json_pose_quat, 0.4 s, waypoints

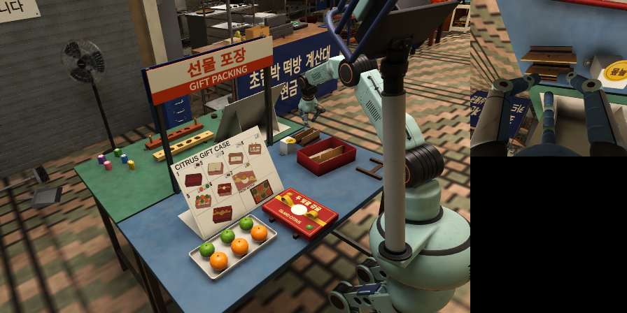R 597 -240 135, 17 -23 -96, 54 84 -10, 32, tips 0 -24 146, 20 12 146, -21 12 147. Base. Camera -395 947 877, 70 -50 -52, -62 -78 -9
{"arm": {"position": [0.597, -0.240, 0.135], "rotation": [0.114, 0.273, 0.951, -0.088], "gripper": 0.032, "thumb": [0.000, -0.024, 0.146], "index": [0.020, 0.012, 0.146], "middle": [-0.021, 0.012, 0.147]}, "base": [0.000, 0.000, 0.000]}

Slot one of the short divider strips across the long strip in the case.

{"arm": {"position": [0.645, -0.262, 0.115], "rotation": [0.128, 0.254, 0.955, -0.078], "index": [0.021, 0.012, 0.146]}}
